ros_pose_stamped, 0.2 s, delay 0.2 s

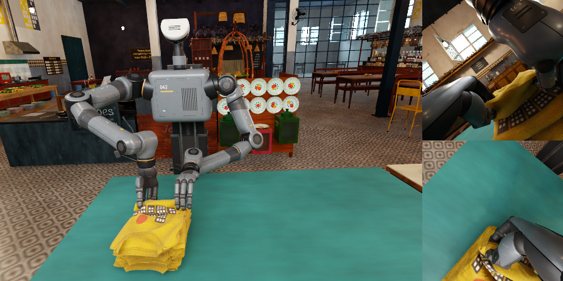R 547 -80 894, 71 0 -70, -70 1 -71, 4, tips 18 38 123, 25 58 125, 6 59 125, -13 53 121. L 551 59 895, 61 -2 -79, -79 1 -61, 1, tips 12 -41 122, 24 -58 125, 6 -60 126, -13 -51 121. Base. Camera 1263 215 1367, -95 -6 -32, -5 100 -3
right_pose: {position: {x: 0.5475, y: -0.0801, z: 0.8936}, orientation: {x: -0.647, y: 0.658, z: -0.272, w: 0.272}}
right_gripper: {position: 0.0044}
right_thumb: {thumb_x: 0.0181, thumb_y: 0.0379, thumb_z: 0.1229}
right_index: {index_x: 0.0245, index_y: 0.0584, index_z: 0.1250}
right_middle: {middle_x: 0.0056, middle_y: 0.0592, middle_z: 0.1248}
right_ring: {ring_x: -0.0131, ring_y: 0.0531, ring_z: 0.1214}
left_pose: {position: {x: 0.5514, y: 0.0591, z: 0.8951}, orientation: {x: -0.662, y: 0.676, z: -0.234, w: 0.222}}
left_gripper: {position: 0.0009}
left_thumb: {thumb_x: 0.0116, thumb_y: -0.0414, thumb_z: 0.1215}
left_index: {index_x: 0.0245, index_y: -0.0580, index_z: 0.1249}
left_middle: {middle_x: 0.0056, middle_y: -0.0595, middle_z: 0.1257}
left_ring: {ring_x: -0.0129, ring_y: -0.0511, ring_z: 0.1208}
base: {forward: 0.0000, left: 0.0000, turn_left: 0.000}

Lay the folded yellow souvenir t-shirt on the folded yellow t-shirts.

right_pose: {position: {x: 0.5449, y: -0.0799, z: 0.8909}, orientation: {x: -0.648, y: 0.657, z: -0.271, w: 0.272}}
right_gripper: {position: 0.0000}
right_thumb: {thumb_x: 0.0217, thumb_y: 0.0711, thumb_z: 0.1058}
right_index: {index_x: 0.0225, index_y: 0.0364, index_z: 0.1150}
right_middle: {middle_x: 0.0056, middle_y: 0.0469, middle_z: 0.1190}
right_ring: {ring_x: -0.0132, ring_y: 0.0520, ring_z: 0.1209}
left_pose: {position: {x: 0.5494, y: 0.0593, z: 0.8924}, orientation: {x: -0.662, y: 0.677, z: -0.232, w: 0.222}}
left_gripper: {position: 0.0001}
left_thumb: {thumb_x: 0.0215, thumb_y: -0.0716, thumb_z: 0.1055}
left_index: {index_x: 0.0227, index_y: -0.0377, index_z: 0.1151}
left_middle: {middle_x: 0.0056, middle_y: -0.0465, middle_z: 0.1194}
left_ring: {ring_x: -0.0131, ring_y: -0.0515, ring_z: 0.1209}
